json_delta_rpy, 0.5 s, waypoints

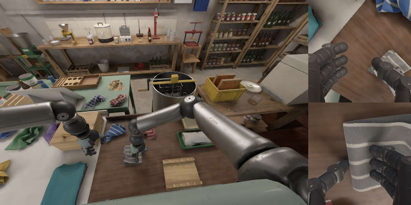R 385 71 19, 0 5 -100, -3 100 5, 32, tips 0 -26 145, 23 23 146, 0 24 146, -23 23 146. L 396 297 167, -1 0 -100, 64 -77 -1, 38, tips 0 28 145, 23 -27 147, 0 -27 147, -23 -27 147. Base. Camera 134 -7 777, 68 -8 -73, -11 -99 0

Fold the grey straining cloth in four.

{"right": {"position": {"x": 0.1, "y": 3.1, "z": -2.6}, "rotation": {"roll": -0.2, "pitch": 0.1, "yaw": 0.0}, "grip": 0.13, "thumb": {"thumb_x": 0.0, "thumb_y": 9.9, "thumb_z": -2.3}, "index": {"index_x": 0.0, "index_y": -5.6, "index_z": -0.7}, "middle": {"middle_x": 0.0, "middle_y": -6.1, "middle_z": -0.9}, "ring": {"ring_x": 0.0, "ring_y": -5.7, "ring_z": -0.7}}, "left": {"position": {"x": 0.3, "y": 0.2, "z": -0.1}, "thumb": {"thumb_x": 0.0, "thumb_y": 0.2, "thumb_z": -0.1}, "index": {"index_x": 0.0, "index_y": -0.1, "index_z": -0.1}, "middle": {"middle_x": 0.0, "middle_y": -0.1, "middle_z": -0.1}, "ring": {"ring_x": 0.0, "ring_y": 0.1, "ring_z": -0.1}}, "base": {"forward": 0.2, "left": -0.1, "turn_left": 0.0}}
